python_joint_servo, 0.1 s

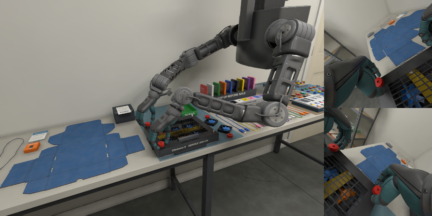R joints 67 1 -84 55 45 -50 39, 652 102 865, 0 0 -100, 90 43 0, 32, tips 16 24 124, 21 70 125, 4 71 125, -12 70 121. L joints 19 19 -11 95 6 -77 27, 607 298 865, 0 0 -100, -97 -26 0, 33, tips 15 -23 124, 22 -71 126, 3 -71 126, -12 -70 122. Torso joints 377. Base. Camera 660 940 1292, -10 -92 -38, -99 13 -6
right.servo_j([1.170, 0.009, -1.474, 0.953, 0.789, -0.875, 0.687])
right.gripper.move(0.032)
right.move_thumb(0.016, 0.024, 0.124)
right.move_index(0.021, 0.070, 0.125)
right.move_middle(0.004, 0.071, 0.125)
right.move_ring(-0.012, 0.070, 0.121)
left.servo_j([0.329, 0.329, -0.188, 1.661, 0.102, -1.342, 0.464])
left.gripper.move(0.033)
left.move_thumb(0.015, -0.023, 0.124)
left.move_index(0.022, -0.071, 0.126)
left.move_middle(0.003, -0.071, 0.126)
left.move_ring(-0.012, -0.070, 0.122)
torso.move(0.377)
base.move(0.000, 0.000, 0.000)

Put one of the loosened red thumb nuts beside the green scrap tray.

right.servo_j([1.169, 0.005, -1.475, 0.956, 0.767, -0.889, 0.726])
right.gripper.move(0.033)
right.move_thumb(0.016, 0.023, 0.124)
right.move_index(0.021, 0.071, 0.125)
left.servo_j([0.329, 0.335, -0.188, 1.661, 0.117, -1.336, 0.448])
left.move_index(0.021, -0.071, 0.126)
left.move_middle(0.003, -0.070, 0.125)
left.move_ring(-0.012, -0.071, 0.122)
